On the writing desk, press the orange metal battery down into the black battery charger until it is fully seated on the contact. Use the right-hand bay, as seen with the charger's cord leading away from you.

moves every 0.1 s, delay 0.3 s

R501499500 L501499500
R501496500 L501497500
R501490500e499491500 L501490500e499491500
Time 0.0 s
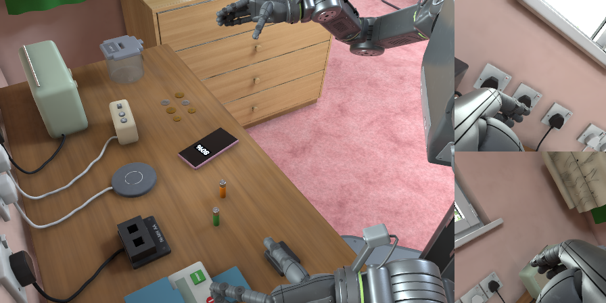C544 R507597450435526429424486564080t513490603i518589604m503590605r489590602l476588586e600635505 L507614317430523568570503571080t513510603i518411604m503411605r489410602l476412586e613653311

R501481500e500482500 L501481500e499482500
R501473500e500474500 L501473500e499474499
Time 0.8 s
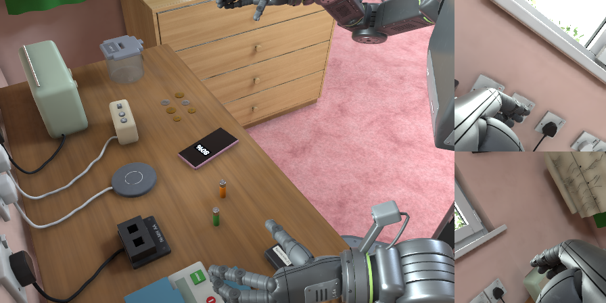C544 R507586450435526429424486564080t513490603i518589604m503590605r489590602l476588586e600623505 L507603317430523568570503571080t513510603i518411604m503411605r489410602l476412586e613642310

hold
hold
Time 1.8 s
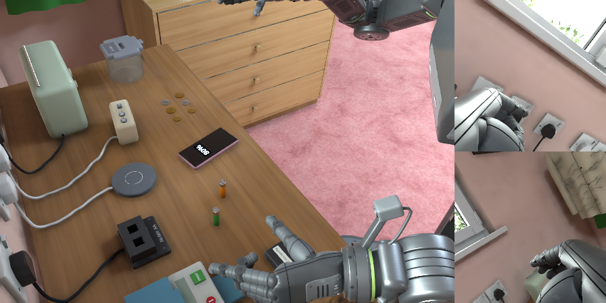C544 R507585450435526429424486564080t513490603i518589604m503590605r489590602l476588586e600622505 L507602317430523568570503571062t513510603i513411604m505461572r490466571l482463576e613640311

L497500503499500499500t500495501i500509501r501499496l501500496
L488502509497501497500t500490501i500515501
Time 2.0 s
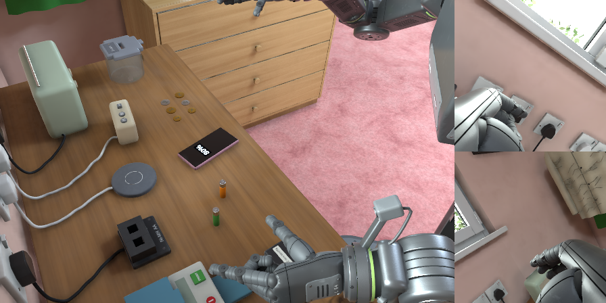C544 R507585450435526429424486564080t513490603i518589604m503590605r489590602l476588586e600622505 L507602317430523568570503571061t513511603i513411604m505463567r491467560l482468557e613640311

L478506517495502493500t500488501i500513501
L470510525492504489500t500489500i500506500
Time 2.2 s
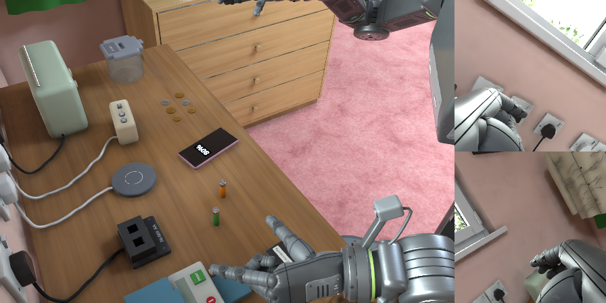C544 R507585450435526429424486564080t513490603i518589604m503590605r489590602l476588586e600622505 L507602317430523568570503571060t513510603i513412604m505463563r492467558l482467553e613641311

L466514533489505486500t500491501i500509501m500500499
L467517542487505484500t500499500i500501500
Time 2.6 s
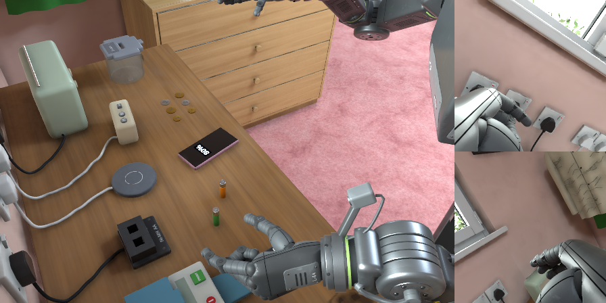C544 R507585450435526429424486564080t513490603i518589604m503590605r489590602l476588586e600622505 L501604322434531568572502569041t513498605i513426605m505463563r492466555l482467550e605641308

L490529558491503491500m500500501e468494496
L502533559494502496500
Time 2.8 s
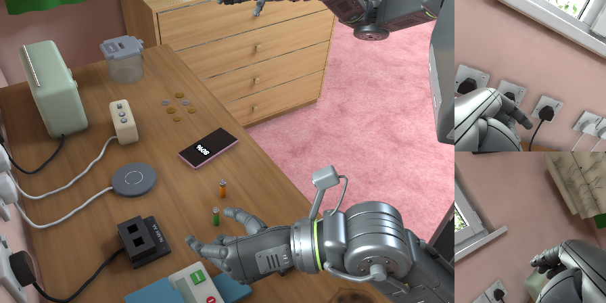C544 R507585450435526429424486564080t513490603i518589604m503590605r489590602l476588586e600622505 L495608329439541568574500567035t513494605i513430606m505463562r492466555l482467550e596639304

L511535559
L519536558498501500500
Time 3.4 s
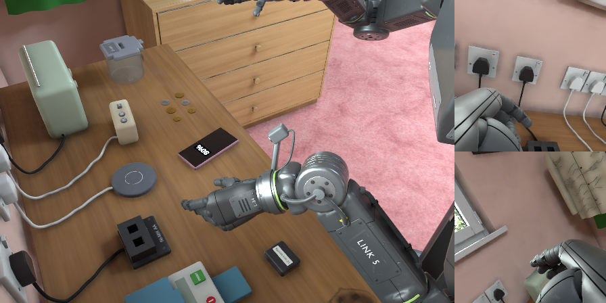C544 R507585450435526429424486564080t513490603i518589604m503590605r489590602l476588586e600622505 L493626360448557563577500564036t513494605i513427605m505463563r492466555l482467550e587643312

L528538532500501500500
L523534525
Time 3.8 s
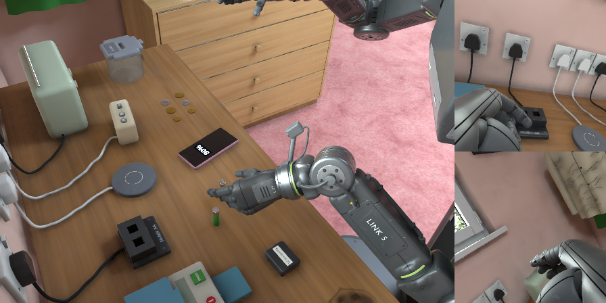C544 R507585450435526429424486564080t513490603i518589604m503590605r489590602l476588586e600622505 L503639375448558563577500564036t513494605i513427605m505463563r492466555l482467550e601648323

L509515506
hold
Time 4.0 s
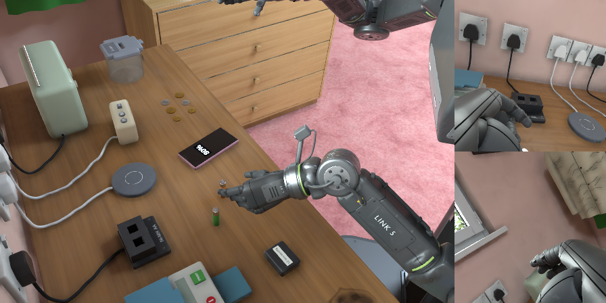C544 R507585450435526429424486564080t513490603i518589604m503590605r489590602l476588586e600622505 L507645379448558563577500564036t513494605i513427605m505463563r492466555l482467550e606648325

L502503501
hold
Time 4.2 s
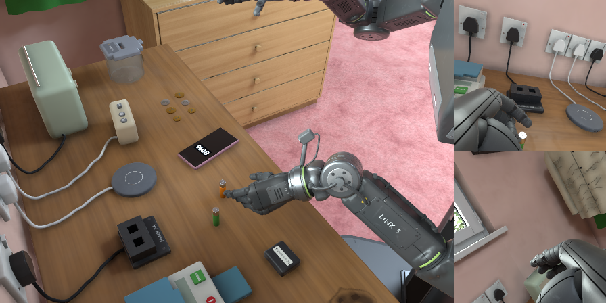C544 R507585450435526429424486564080t513490603i518589604m503590605r489590602l476588586e600622505 L509648381448558563577500563036t513494605i513427605m505463563r492466555l482467550e608648326

hold
hold
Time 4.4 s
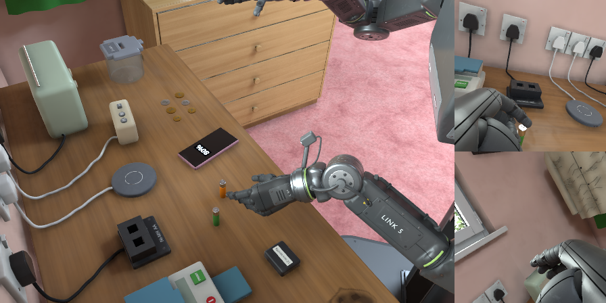C544 R507585450435526429424486564080t513490603i518589604m503590605r489590602l476588586e600622505 L510650382448558563577500563036t513494605i513427605m505463563r492466555l482467550e610648327

hold
hold
L501499499
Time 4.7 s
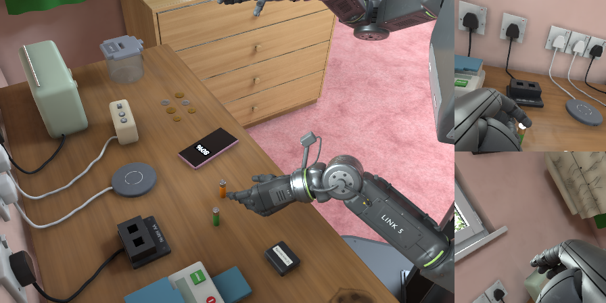C544 R507585450435526429424486564080t513490603i518589604m503590605r489590602l476588586e600622505 L510650382448558563577500563036t513494605i513427605m505463563r492466555l482467550e610648327

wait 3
L494507505t500496500i500505500
L488514511e483504503
L481520517i500505500e474506504
L479522520t500497500i500505500e473506508
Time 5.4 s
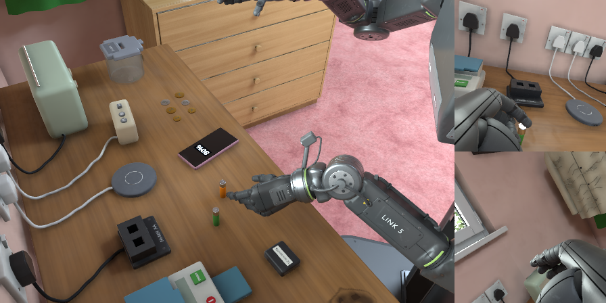C544 R507585450435526429424486564080t513490603i518589604m503590605r489590602l476588586e600622505 L510650382448558563577500563036t513494605i513427605m505463563r492466555l482467550e610648327

L480521520t500496500i500505500e478506513
L484518518i500505500e480504510
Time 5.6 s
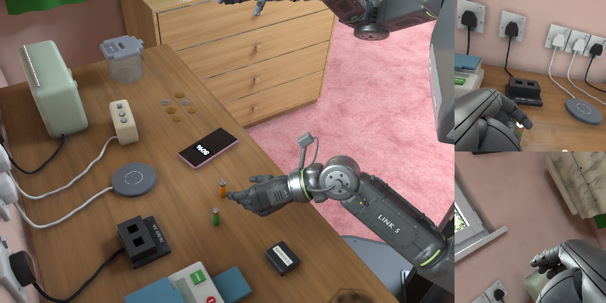C544 R507585450435526429424486564080t513490603i518589604m503590605r489590602l476588586e600622505 L507653384448558563577500563031t513491605i513431605m505463563r492466555l482467550e605649328

L489513513t500496500i500505500e482502504
L493508508t500496500i500505500e485500499
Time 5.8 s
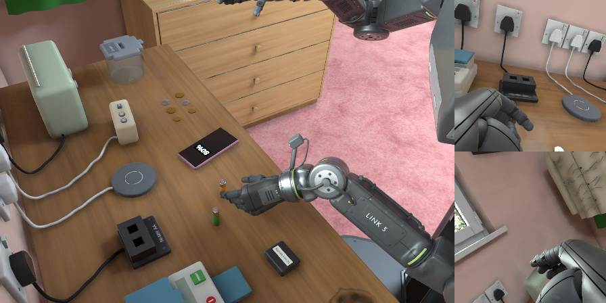C544 R507585450435526429424486564080t513490603i518589604m503590605r489590602l476588586e600622505 L504656387448558563577500563029t513490605i513433605m505463563r492466555l482467550e603650329

L497504504t500496500i500505500
L499501501t500495500i500505500
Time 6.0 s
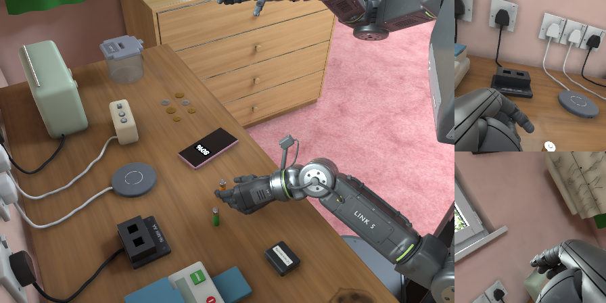C544 R507585450435526429424486564080t513490603i518589604m503590605r489590602l476588586e600622505 L500660391448558563577500563025t513487605i513437605m505463563r492466555l482467550e598651331

Lt500495500i500505500
Lt500495500i500505500
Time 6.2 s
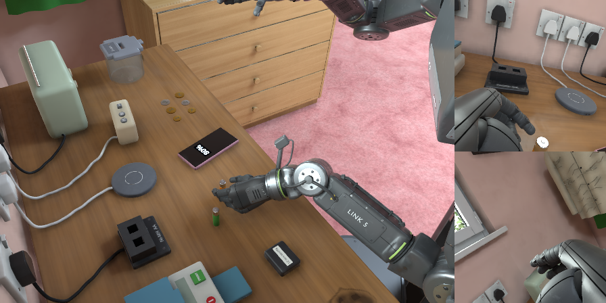C544 R507585450435526429424486564080t513490603i518589604m503590605r489590602l476588586e600622505 L499661392448558563577500563021t513485605i513440605m505463563r492466555l482467550e596651331

Lt500495500i500505500
Lt499495500i500505500
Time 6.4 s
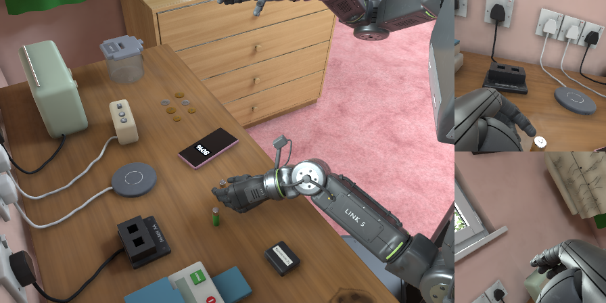C544 R507585450435526429424486564080t513490603i518589604m503590605r489590602l476588586e600622505 L499662392448558563577500563017t513482605i513443605m505463563r492466555l482467550e596651331

Lt499495500i500506500
Lt500494500i501506500
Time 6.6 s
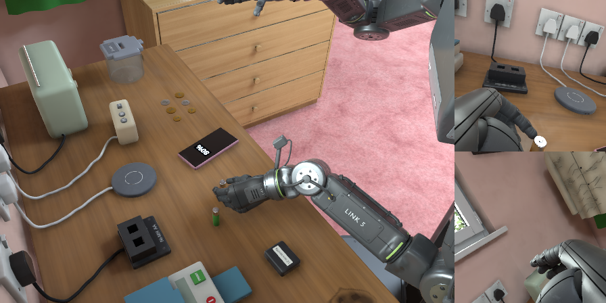C544 R507585450435526429424486564080t513490603i518589604m503590605r489590602l476588586e600622505 L499662392448558563577500563013t513480605i513445606m505463563r492466555l482467550e596651331

Lt500494500i501506500
Lt500496499i500504499
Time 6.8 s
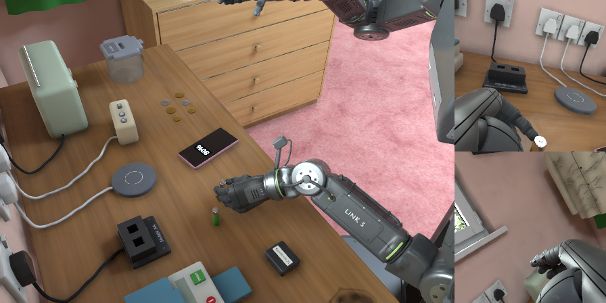C544 R507585450435526429424486564080t513490603i518589604m503590605r489590602l476588586e600622505 L499662392448558563577500563008t513476605i513449606m505463563r492466555l482467550e596651331

Lt501492497i501509496m500500498r500500499l500500499
Lt501487495i502513494m500500497r500500497l500500498
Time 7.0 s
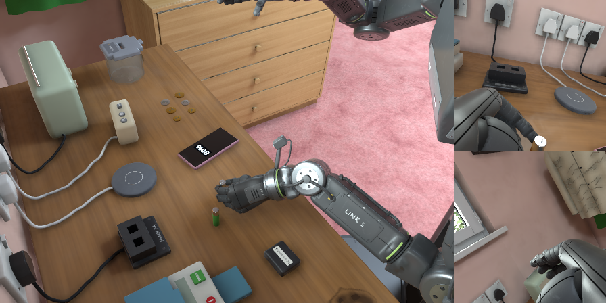C544 R507585450435526429424486564080t513490603i518589604m503590605r489590602l476588586e600622505 L499662392448558563577500563005t513475605i513451606m505463563r492466555l482467550e596651331

Lt501486495
Lm500500497l501500498
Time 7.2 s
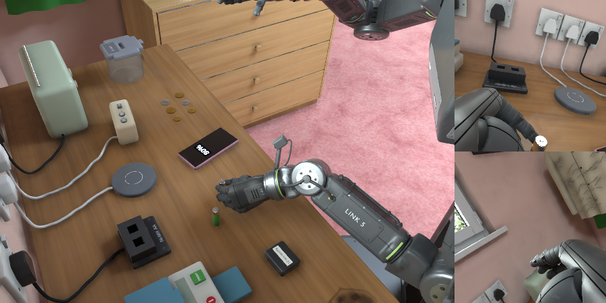C544 R507585450435526429424486564080t513490603i518589604m503590605r489590602l476588586e600622505 L499662392448558563577500563004t512474605i513452606m505463563r492466555l482467550e596651331

Lr499500498l501500498
Lt502487496m500500497r499500498
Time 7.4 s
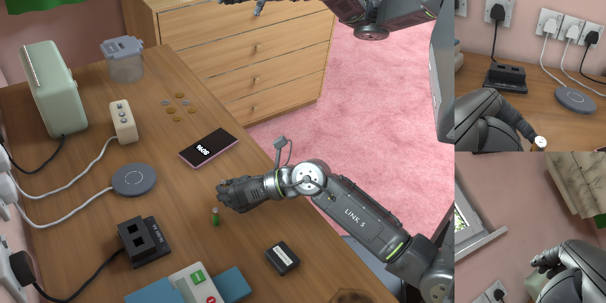C544 R507585450435526429424486564080t513490603i518589604m503590605r489590602l476588586e600622505 L499662392448558563577500563003t512474605i513453605m505463561r492466553l482467549e596651331

L500496499
L500489499m500500497r500500498l500500498
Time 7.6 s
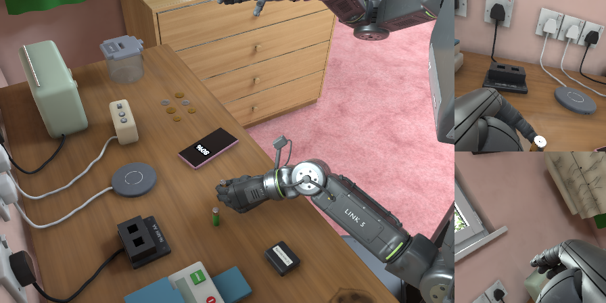C544 R507585450435526429424486564080t513490603i518589604m503590605r489590602l476588586e600622505 L499662392448558563577500563003t512473604i513452605m505463559r492466552l483467547e596651331

L497480497500498500500
L492471494500495500500
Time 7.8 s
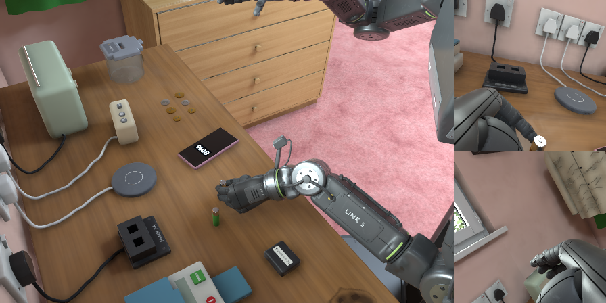C544 R507585450435526429424486564080t513490603i518589604m503590605r489590602l476588586e600622505 L499662392448558563577500563003t512473604i513452605m505463557r491466551l483467547e596651331

L483465489500490500500m500500498r500499498l500499498e477502510
L474464484500484500500e469502518
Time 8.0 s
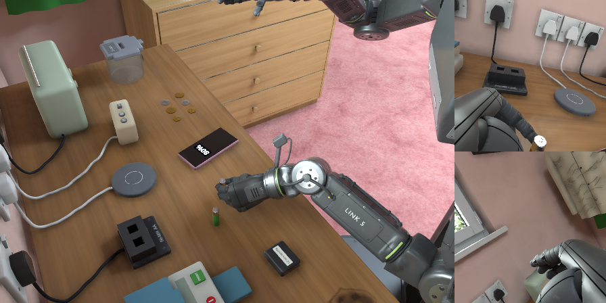C544 R507585450435526429424486564080t513490603i518589604m503590605r489590602l476588586e600622505 L499659392448558563577500564003t513473604i513452605m505463556r492466550l482467545e595651331

L466468479500479500500e466502525
L462474476500477500500m500500498r500499499l500499499e467501532
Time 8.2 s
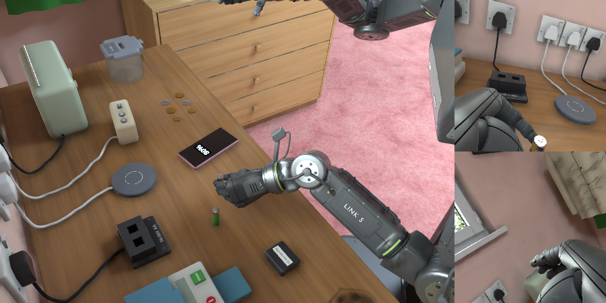C544 R507585450435526429424486564080t513490603i518589604m503590605r489590602l476588586e600622505 L497655391446558561575500566003t513473604i513452605m505463555r492466549l482467545e595651332

L461482475500476500500e467498533
L460487474500476500500e467496532
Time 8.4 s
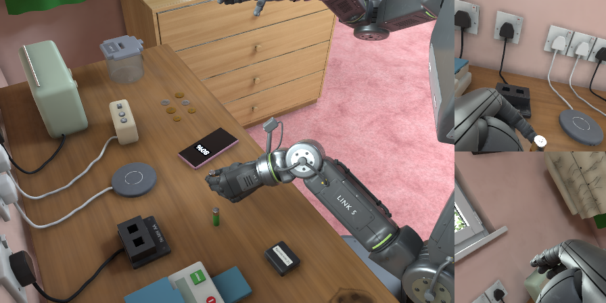C544 R507585450435526429424486564080t513490603i518589604m503590605r489590602l476588586e600622505 L490648387439558554566500575003t513473604i513452605m505462554r492465548l482466543e587651336

L458493474500475500500e466493530
L457497473500475500500e464490528
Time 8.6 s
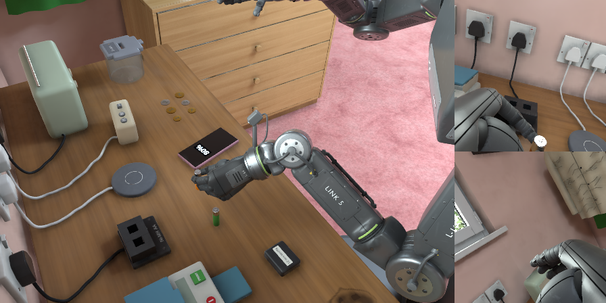C544 R507585450435526429424486564080t513490603i518589604m503590605r489590602l476588586e600622505 L483644383432558545555500583003t513473604i513452605m505462553r492465547l482466543e582651342

L458501474500476500500e466489529
L461505476500479500500e469488527
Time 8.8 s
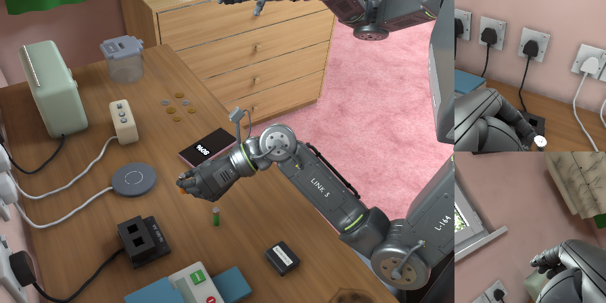C544 R507585450435526429424486564080t513490603i518589604m503590605r489590602l476588586e600622505 L478643379428558538546500589003t513473604i513452605m505462552r492465547l482465543e579651344

L466509479500482500500
L472511482500486500500
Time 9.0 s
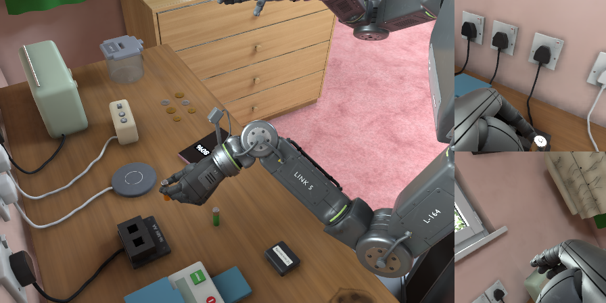C544 R507585450435526429424486564080t513490603i518589604m503590605r489590602l476588586e600622505 L468643373423558525530499595003t513473604i513452605m505462552r492465547l482465543e570649351

L479512486499490500500
L486512490
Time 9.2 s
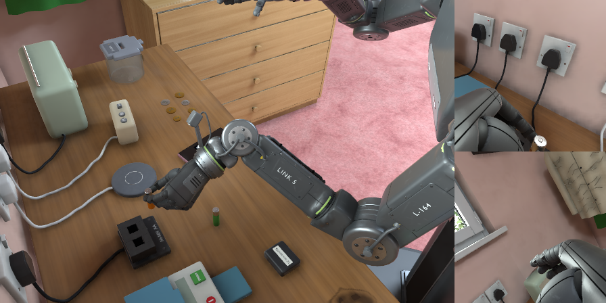C544 R507585450435526429424486564080t513490603i518589604m503590605r489590602l476588586e600622505 L462644369420558516519499598003t513473604i513452605m505462552r492465547l482465543e565647355

L492509493
L496505496
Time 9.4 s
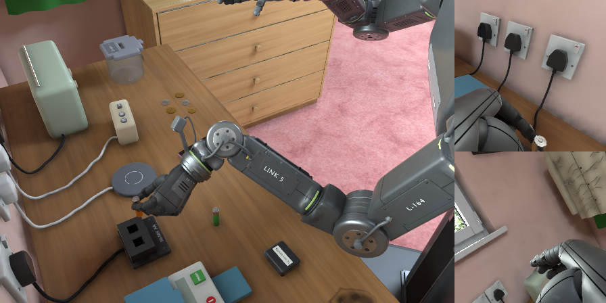C544 R507585450435526429424486564080t513490603i518589604m503590605r489590602l476588586e600622505 L458646366419558510512500599003t513473604i513452605m505462552r492465547l482465543e562645357

hold
hold
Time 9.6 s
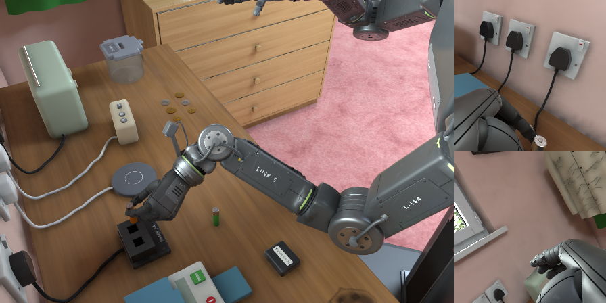C544 R507585450435526429424486564080t513490603i518589604m503590605r489590602l476588586e600622505 L456648365419559508510500599003t513473604i513452605m505462552r492465547l482465543e561644357

hold
L501502499501500501500
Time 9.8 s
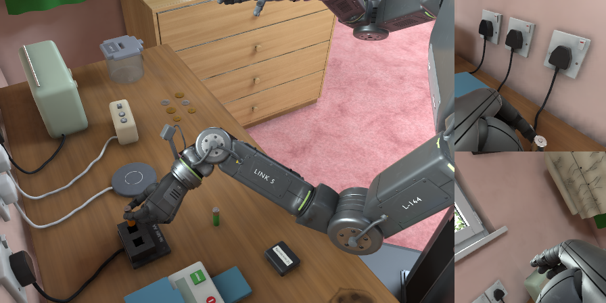C544 R507585450435526429424486564080t513490603i518589604m503590605r489590602l476588586e600622505 L455649365419558508510500599003t513473604i513452605m505462552r492465547l482465543e560644357

L501505498
L501507498
L501508499
